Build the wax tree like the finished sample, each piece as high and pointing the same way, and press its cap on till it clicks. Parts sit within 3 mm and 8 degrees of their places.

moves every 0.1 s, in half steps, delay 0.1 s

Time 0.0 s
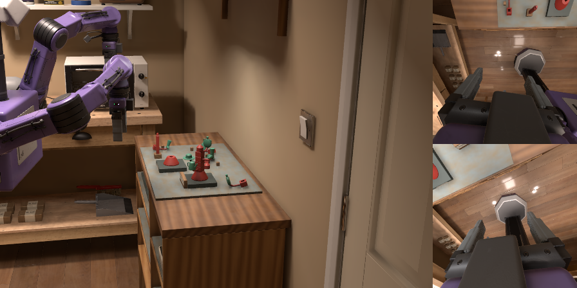C516 R425618680500600500502500400094e405579600 L399586794500600500501500400094e363540718

hold
B500500497
B500500489
B500500478
R500500497 B500500466
R501500496 L501498496 B500500456
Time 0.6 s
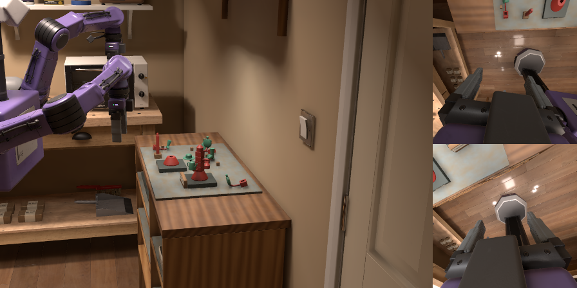C516 R425618676500600500498500400094e403579598 L404587790500600500497500400094e365540717

L502498494 B500500447
B500500439
R500500497 L501500498 B500500432
B500500426
L501500498 B500500422
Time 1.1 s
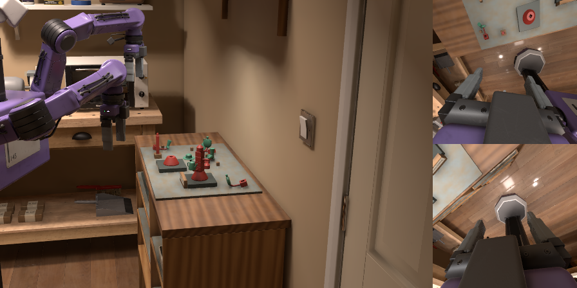C516 R424618653500600500476500403094e386579583 L428587769500600500476500403094e373540707

B500500419
B500500418
B500500418
B500500420
B500500424
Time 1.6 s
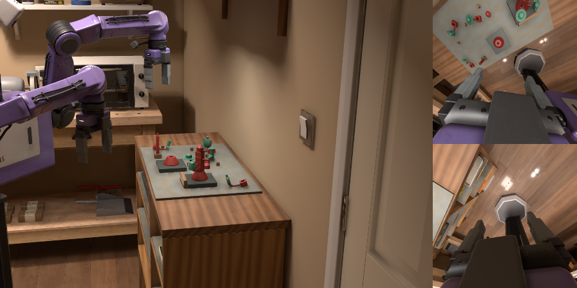C516 R414618623500600500449500414094e358579567 L452587732500600500448500414094e381540689

B500500429
B500500436
B500500443
B500500452
L499500504 B500500462
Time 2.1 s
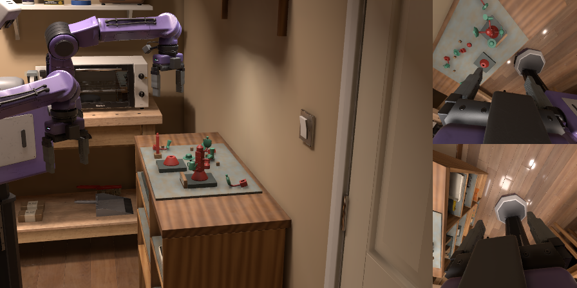C516 R400618602500600500430500429094e331579560 L463587699500600500429500429094e384540673

R500498503 B500500473
B500500484
R502500504 L500500506
hold
L500500503
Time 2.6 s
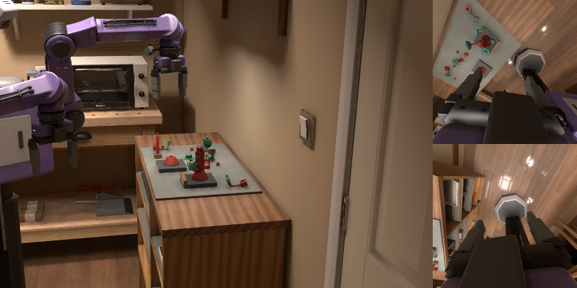C516 R395618596500600500425500434094e321579560 L465586689500600500425500434094e384540668

hold
hold
L497506513500502500460
L492516533500504500460
L487532563500508500460
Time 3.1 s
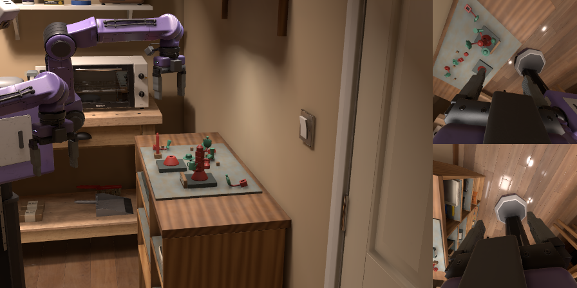C516 R395618597500600500425500434094e321579560 L464587690500600500424500435067e384540668

L481544588500510500478
L477552605500514500500e514496512
L475556614500518500500e532506494
L473560618502520501500e543510493
L473560618503522500500e551510502
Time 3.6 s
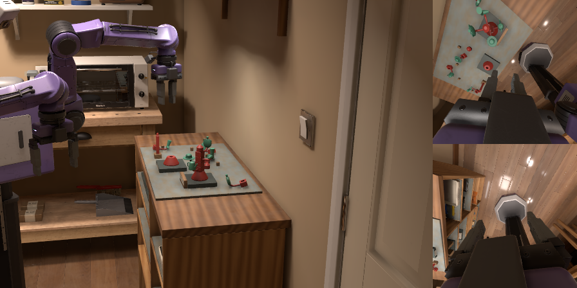C516 R395618597500600500425500434094e321579560 L460598711500600499418499443032e386539671

L472560619503522500500e554506518
L472560622501522498500e554502532
L472560622501522498500e563504540
L472560622503524500500e564504551
L474560621503524500500e559506563
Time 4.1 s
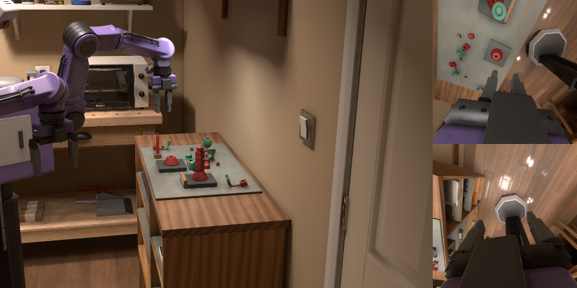C516 R395618597500600500425500434094e321579560 L454611738500600499409500457032e398540676

L475560619503522500500e565512568
L475562619503520500500e563516577
L475564616503520500500e566524577
L477572605501518498500e561530575
L480576586501516498500e553532570
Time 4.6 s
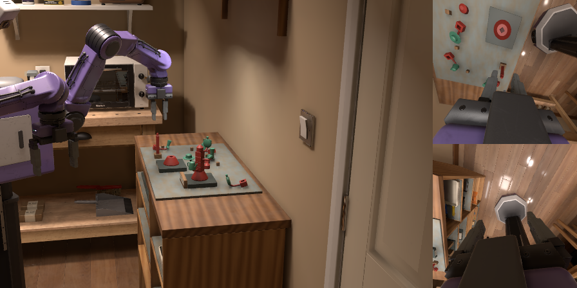C516 R395618597500600500425500434094e321579560 L449625764500600499404500473032e412542692

L488568556503510500500
L493554529503506500500
L499530510
hold
hold
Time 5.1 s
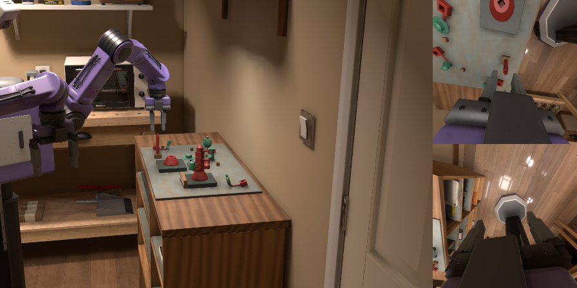C516 R395618597500600500425500434094e321579560 L447638774500600500402500479032e420547702

hold
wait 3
L498510499
L497524497500502500500
L497544497500504500500
L498556499500504500500
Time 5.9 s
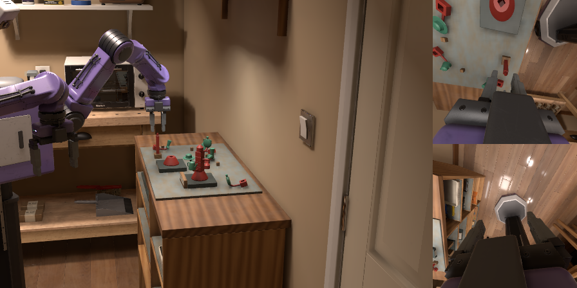C516 R395618597500600500425500434094e321579560 L446639774500600500402500480032e420548703

L498562499500504500500e520518520
L498558499
L498546499500502500500
L500532500
hold
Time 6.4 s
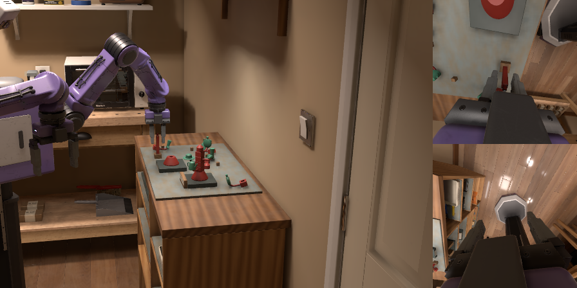C516 R395618597500600500425500434094e321579560 L446652774500600500402500482032e424551707

L500506500
hold
hold
hold
L500498500500500500475
hold
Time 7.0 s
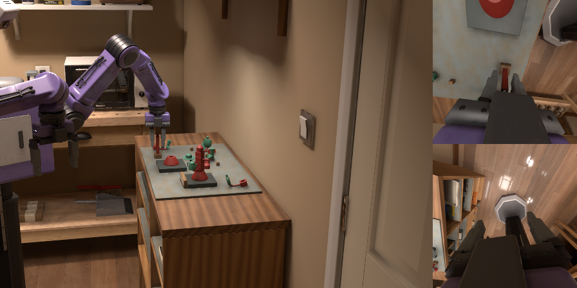C516 R395618597500600500425500434094e321579560 L446654773500600500402500483032e424551708

hold
L500500500
L500498500
L500484500
L500462500
L500430500500498500500e481482473
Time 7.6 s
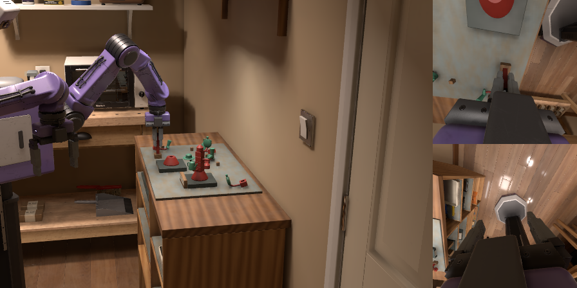C516 R395618597500600500425500434094e321579560 L446653774500600500402500483011e424551707

L502404494500492500500e476478460
L518402465500472500500e479480439
L537418431500450500500e486488419
L555448402500432500500e495500405
L562474387499422502500e501512405
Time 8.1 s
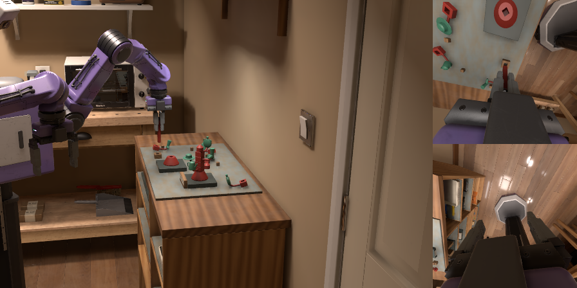C516 R395618597500600500425500434094e321579560 L449635769500600501405500468011e420547697

L564498385497420500500e504520410
L560514393497426500500e504524423
L546526418498442499500e506524444
L531534444498460499500
L515536471498476499500
